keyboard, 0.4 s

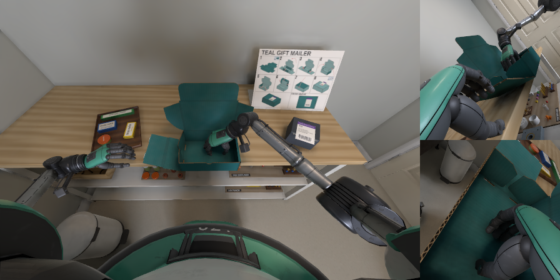R 32 542 332, 4 100 0, -100 4 3, 45, tips 15 17 124, 21 77 125, 4 77 125, -13 77 121, -28 79 109. L -330 508 272, 70 67 24, -64 74 -21, 45, tips 15 -17 124, 21 -77 125, 4 -76 125, -13 -77 121, -27 -80 109. Base. Head 2 50. Camera 561, 0 80 60, 100 0 0

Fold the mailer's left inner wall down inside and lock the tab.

R> x3 L> d3 f17 s2 i2 q1 l4 x1
